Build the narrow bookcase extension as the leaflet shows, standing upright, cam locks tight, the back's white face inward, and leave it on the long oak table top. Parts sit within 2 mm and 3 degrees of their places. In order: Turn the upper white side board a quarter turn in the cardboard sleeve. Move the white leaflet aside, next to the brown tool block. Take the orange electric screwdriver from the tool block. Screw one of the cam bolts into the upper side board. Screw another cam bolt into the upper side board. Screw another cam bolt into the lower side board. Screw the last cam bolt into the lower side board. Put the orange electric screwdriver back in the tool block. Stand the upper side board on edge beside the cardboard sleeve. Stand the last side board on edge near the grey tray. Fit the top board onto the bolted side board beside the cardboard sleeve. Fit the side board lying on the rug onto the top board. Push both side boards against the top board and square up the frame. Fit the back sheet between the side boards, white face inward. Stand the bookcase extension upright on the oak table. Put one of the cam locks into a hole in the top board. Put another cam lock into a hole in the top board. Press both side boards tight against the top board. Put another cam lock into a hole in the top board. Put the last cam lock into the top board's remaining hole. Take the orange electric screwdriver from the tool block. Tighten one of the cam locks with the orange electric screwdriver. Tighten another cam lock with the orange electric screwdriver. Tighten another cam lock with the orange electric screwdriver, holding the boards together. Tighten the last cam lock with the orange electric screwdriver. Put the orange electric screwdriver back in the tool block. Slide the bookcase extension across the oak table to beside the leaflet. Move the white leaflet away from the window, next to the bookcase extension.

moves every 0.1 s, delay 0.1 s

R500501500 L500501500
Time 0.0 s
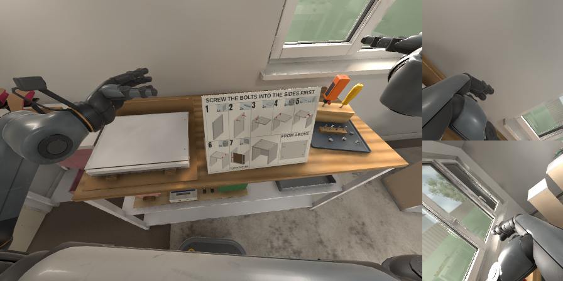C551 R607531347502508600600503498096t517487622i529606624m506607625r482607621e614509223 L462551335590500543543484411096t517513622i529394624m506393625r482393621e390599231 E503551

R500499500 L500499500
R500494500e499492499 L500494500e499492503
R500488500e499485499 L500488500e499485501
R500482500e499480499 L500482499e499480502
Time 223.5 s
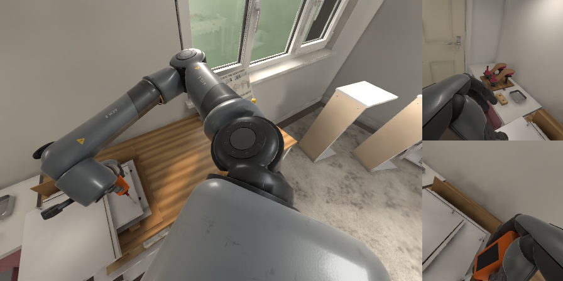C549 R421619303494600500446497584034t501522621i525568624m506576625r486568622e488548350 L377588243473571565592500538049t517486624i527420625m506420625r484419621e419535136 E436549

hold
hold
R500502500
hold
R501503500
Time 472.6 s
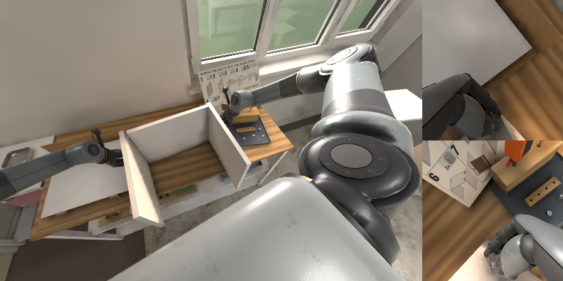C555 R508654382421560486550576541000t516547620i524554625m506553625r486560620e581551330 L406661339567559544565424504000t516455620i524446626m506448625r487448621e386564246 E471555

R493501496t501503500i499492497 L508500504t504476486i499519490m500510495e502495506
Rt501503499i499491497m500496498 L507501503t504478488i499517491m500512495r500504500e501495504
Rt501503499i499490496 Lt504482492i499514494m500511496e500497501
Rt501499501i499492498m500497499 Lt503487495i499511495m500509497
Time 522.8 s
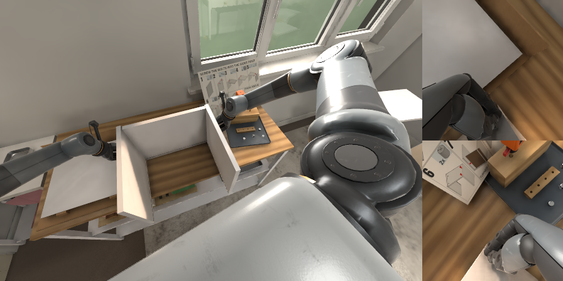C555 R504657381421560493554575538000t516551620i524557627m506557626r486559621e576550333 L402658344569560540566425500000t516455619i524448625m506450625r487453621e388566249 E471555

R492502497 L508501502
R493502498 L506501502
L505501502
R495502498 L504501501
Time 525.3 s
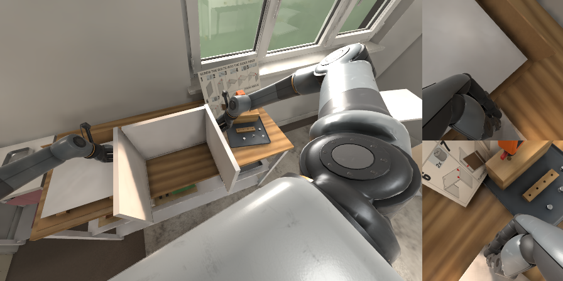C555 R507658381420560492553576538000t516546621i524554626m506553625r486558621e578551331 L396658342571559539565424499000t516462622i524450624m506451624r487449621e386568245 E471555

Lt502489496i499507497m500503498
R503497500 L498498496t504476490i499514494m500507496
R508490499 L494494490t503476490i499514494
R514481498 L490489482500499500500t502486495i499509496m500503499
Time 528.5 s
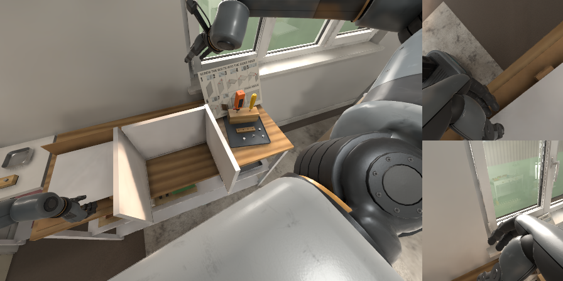C555 R486566387432570524533500594050t517514624i527580625m506580625r484580621e590519316 L365672286476570567477429566022t517472623i525434624m506434625r486434621e377550224 E471555

L500507500
hold
R500501499
hold
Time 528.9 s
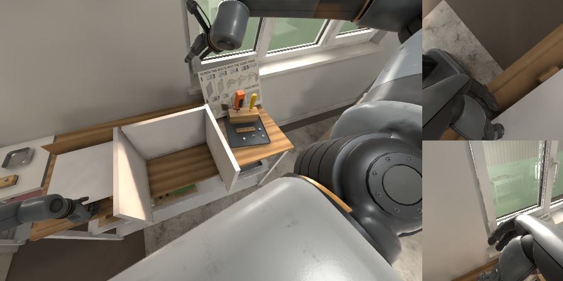C555 R486566387432570524533500594050t517514624i527580625m506580625r484580621e589519316 L365676285476570567477429566022t517472623i525434625m506434625r486434621e377553225 E471555

L500502500
L499505500
L499506500
L500506500
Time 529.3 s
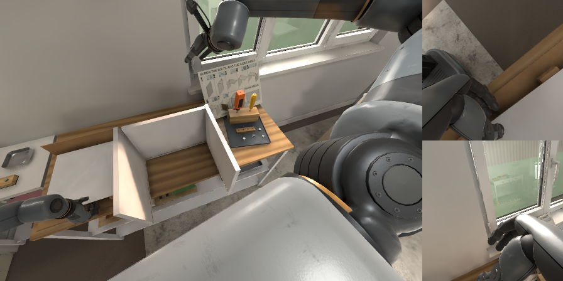C555 R486566387432570524533500594050t517514624i527580625m506580625r484580621e589519316 L365677285476570567477429566022t517472623i525434625m506434625r486434621e378553225 E471555

L500505500
L500504500
L500504500
L500505500
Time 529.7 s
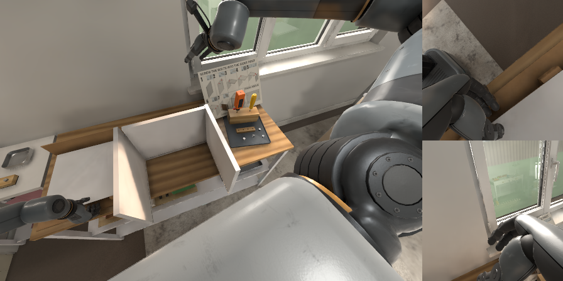C555 R486566387432570524533500594050t517514624i527580625m506580625r484580621e589519316 L365678285476570567477429566022t517472623i525434625m506434625r486434621e378555226 E471555

L500505500
L500504500
L500504500
L500505500
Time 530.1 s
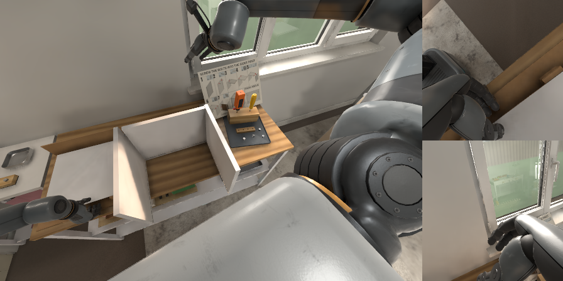C555 R486566387432570524533500594050t517514624i527580625m506580625r484580621e589519316 L365680285476570567477429566022t517472623i525434625m506434625r486434621e378556226 E471555

L500505500
L499504500
L500501500
hold
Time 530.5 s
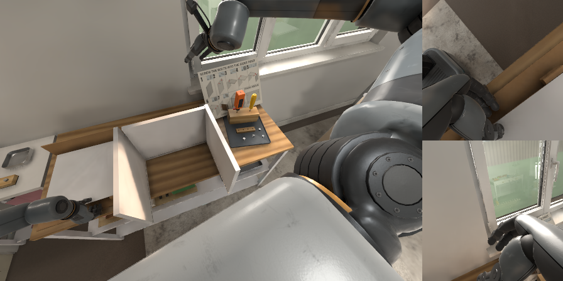C555 R486566387432570524533500594050t517514624i527580625m506580625r484580621e589519316 L365681285476570567477429566021t517472623i525434625m506435624r486434621e378557226 E471555

hold
hold
hold
hold
L498500504499501500500
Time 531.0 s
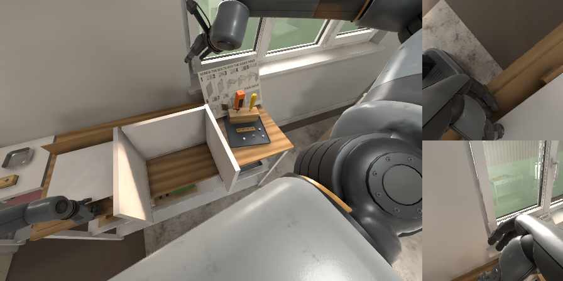C555 R486566387432570524533500594050t517514624i527580625m506580625r484580621e589519316 L365681285476570567477429566022t517472623i525434625m506434624r486434621e378557226 E471555

L496499508499501499500
L496500511
L496501511500500500500
L496501511502500501500
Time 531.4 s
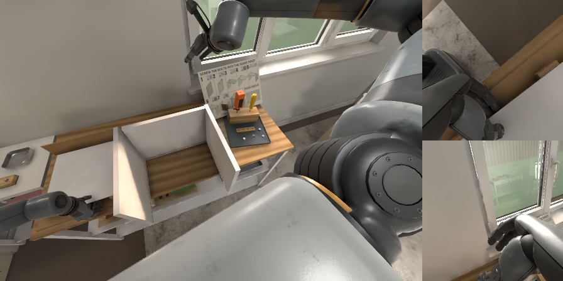C555 R486566387432570524533500594050t517514624i527580625m506580625r484580621e590519316 L364681289477571567477429567022t517472623i525434625m506434624r486434621e378558227 E471555

L497500508505500502500
L498499505509500503500
L499499502512500504500
L499500500513500505500
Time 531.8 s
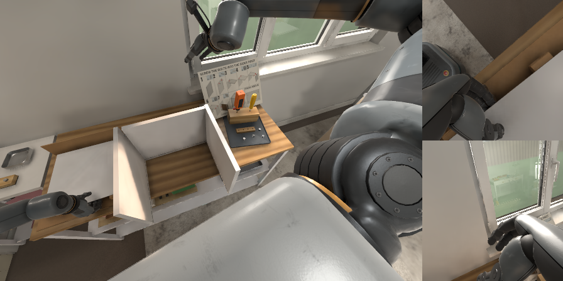C555 R486566387432570524533500594050t517514624i527580625m506580625r484580621e590519316 L362680292475563573479423560022t517472623i525433625m506434624r486433621e378559227 E471555

L501500499513500504500e499494499
L504500500512500503500e498500490
L503500500510500503500r500502500e498508478
L498500500508500503500
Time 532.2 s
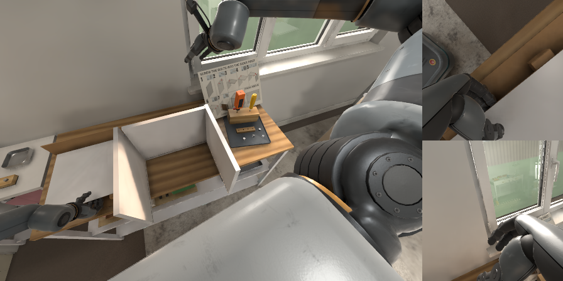C555 R486566387432570524533500594050t517514624i527580625m506580625r484580621e589519316 L363679292472547584484412544022t517472623i525433625m506433625r486433621e378559225 E471555

L497500502507500503500
L497500504505500502500
L497500504503500501500r500502499
hold
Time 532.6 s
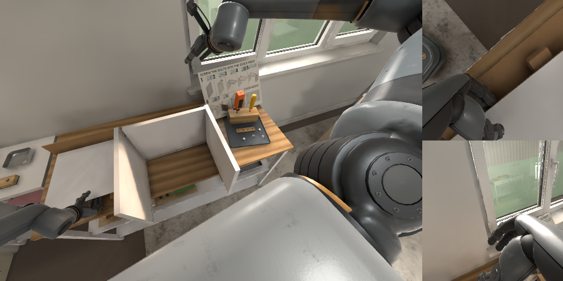C555 R486566387432570524533500594050t517514624i527580625m506580625r484580621e589519317 L362679294470538587487408536022t517472623i525433625m506434625r486433621e378565217 E471555

hold
hold
L499501503
L498501506
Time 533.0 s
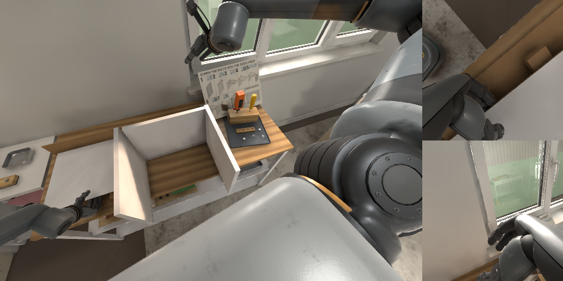C555 R486566387432570524533500594050t517514624i527580625m506580625r484580621e589519316 L361679294470538587488407536022t517472623i525433625m506434625r486434621e378565217 E471555

L498501508m500501500
L498501507
L498501504
hold
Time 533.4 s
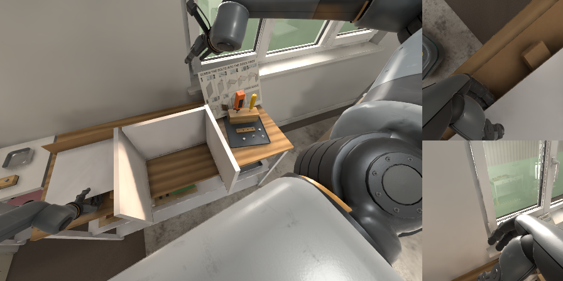C555 R486567387432570524533500594050t517514624i527580625m506580625r484580621e589519316 L360679297470538587488407536022t517472623i525434625m506434625r486434621e378565220 E471555

L501501500
hold
Lm500499500
L499501504
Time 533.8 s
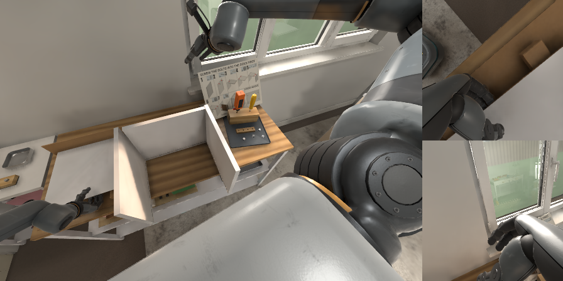C555 R486566387432570524533500594050t517514624i527580625m506580625r484580621e589519316 L361679297470538587488407536022t517472623i525434625m506434625r486434621e378565221 E471555

L498501507
Lr500502500
hold
hold
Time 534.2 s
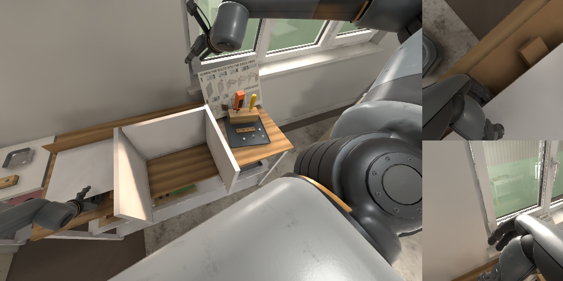C555 R486567387432570524533500594050t517514624i527580625m506580625r484580621e589519316 L360679299470538587487407536022t517472623i525434625m506433625r486434621e378564223 E471555

Lm500501500
Lt500498500i500502500m500503500
Lt500496500i500504500m500505500r500501500
Lt500496500i500504500m500505500
Lt500496500i500505500m500500499
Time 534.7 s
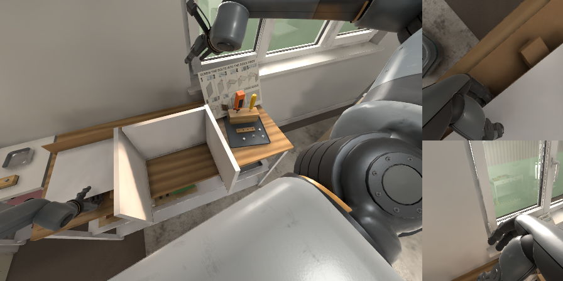C555 R486566387432570524533500594050t517514624i527580625m506580625r484580621e589519316 L360679299470538587488407536018t517470623i525436625m506436625r486434621e379564223 E471555

Lt500496500i500499500m500499499
Lt500496500i500499500
Lt500496500
Lt500496500
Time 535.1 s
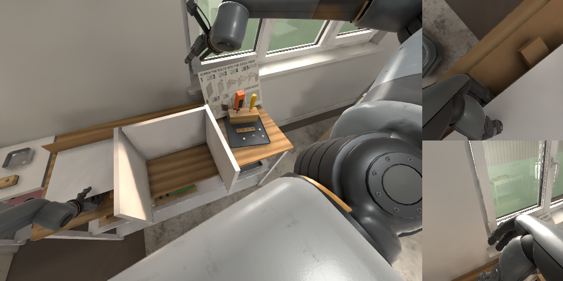C555 R486566387432570524533500594050t517514624i527580625m506580625r484580621e589519316 L360679299470538587487407536014t517466623i525435625m506435624r486434621e379564223 E471555

Lt500496500
Lt500496500
Lt500496500
Lt500496500
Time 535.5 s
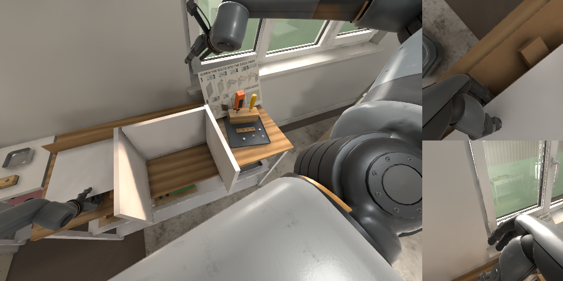C555 R486566387432570524533500594050t517514624i527580625m506580625r484580621e589519316 L360679299470538587488407536009t517461623i525435625m506435624r486434621e379564223 E471555

Lt500498499i500503499r500501500
Lt502489495i499509497m500504499r500503499
Lt503478489i499516495m500508498r500505499
Lt504472484i498519493m500510496r500505498
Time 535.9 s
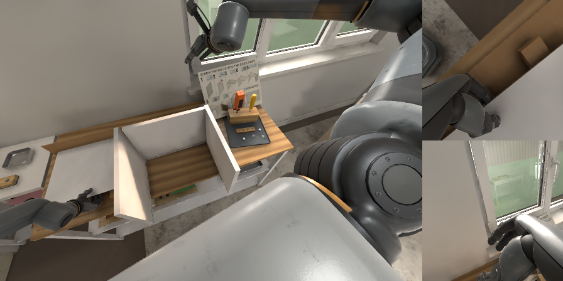C555 R486566387432570524533500594050t517514624i527580625m506580625r484580621e589519316 L360679299470538587487407536001t518454621i525438624m506437624r486436621e379564223 E471555

Lr500504499
Lt504476487i499518493r500504499
hold
Lm500508497
Lr500505499
hold
L500499500504500501500
L499497499508500503500
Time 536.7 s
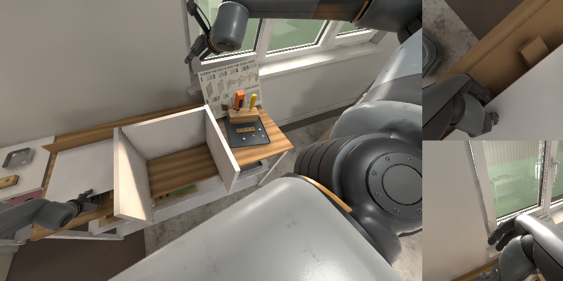C555 R486567387432570524533500594050t517514624i527580625m506580625r484580621e589519316 L360679299470537588488407535000t517452620i525439624m506438624r486437621e379564223 E471555

L496494497511500504500
L494491497514500504500
L494490498515500505500i498519492r500505498
L495489499515500505500
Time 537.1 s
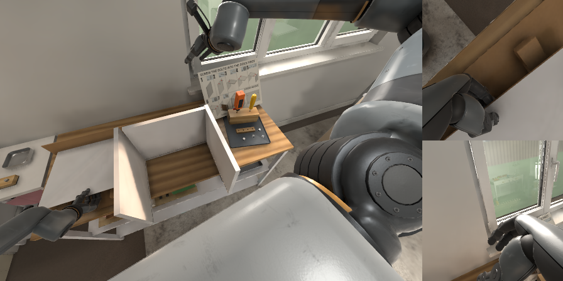C555 R486566387432570524533500594050t517514624i527580625m506580625r484580621e589519316 L358675298468520593493402519000t517453621i525440624m506439624r486438621e380574207 E471555

L495487499515500505500t505475486
L496486499515500505500
L497484498515500506500r500502499
L499482498516500506500
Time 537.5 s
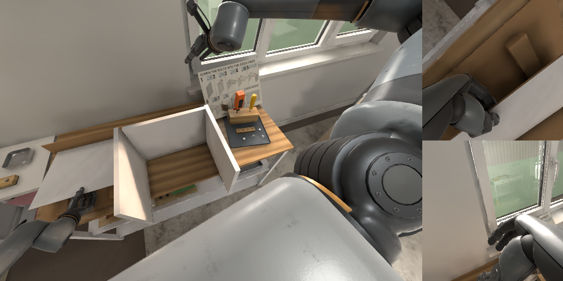C555 R486567387432570524533500594050t517514624i527580625m506580625r484580621e589519316 L357669297468498595501400498000t517454621i525440624m506439623r486440620e388585192 E471555

L500481498516500505500
L501480498516500505500t505472484i499518493r500501500e519518483
L501478498516500506500e516514486
L501478496516499506500e515511488
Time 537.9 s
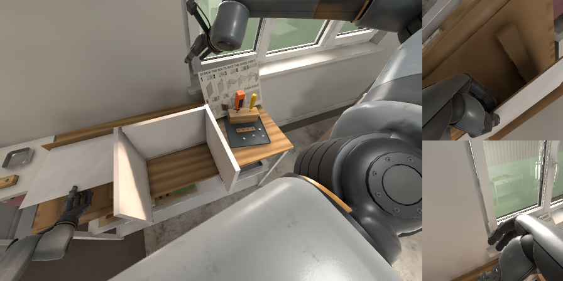C555 R486566387432570524533500594050t517514624i527580625m506580625r484580621e590519316 L357659296469475592508403477000t517455622i525440624m506439623r486440620e398594182 E471555

L503475495517500506500e511506490
L504473494516500505500e507501490
L508465492512500504500e502490484
L513457490507500503500
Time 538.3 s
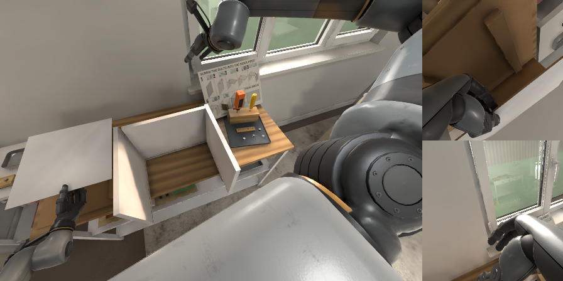C555 R486566387432570524533500594050t517514624i527580625m506580625r484580621e590519316 L358647293471455584515411458000t517455622i525440624m506439623r486440620e402596178 E471555

L517453489504500502500
L518453488503500501500
L516457490
L513464492
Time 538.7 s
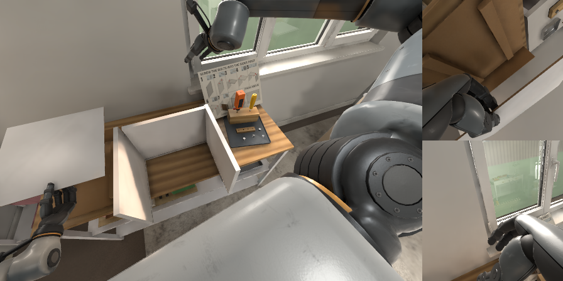C555 R486566387432570524533500594050t517514624i527580625m506580625r484580621e589519316 L365627288471452583516412455000t517455622i525440624m506439623r486440620e404588166 E471555

L509473494
L506482496
L503491498
hold
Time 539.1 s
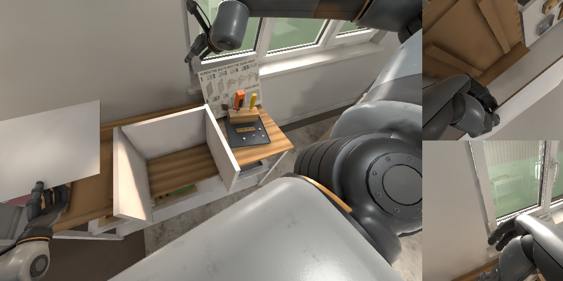C555 R486566387432570524533500594050t517514624i527580625m506580625r484580621e590519316 L369616286471452583516412455000t517455622i525440624m506439623r486440620e408583159 E471555

hold
L500501500502500501500
hold
L500499500503500501500
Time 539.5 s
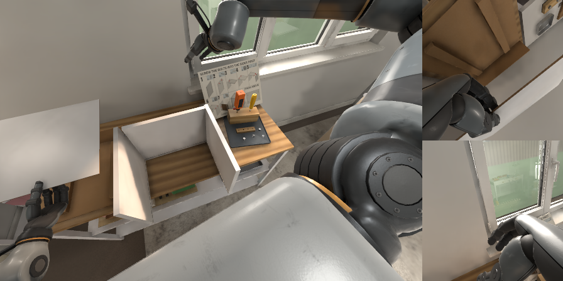C555 R486566387432570524533500594050t517514624i527580625m506580625r484580621e590519316 L369616286472452583516413454000t517455622i525440624m506439623r486440620e408583159 E471555

R501496499e500495499 L501495500t506471483e502496499
R501490499e500488499 L501489500e502490499
R501487500e500485500 L500486500e501486499
R500491500e500489500 L500490500e500489500
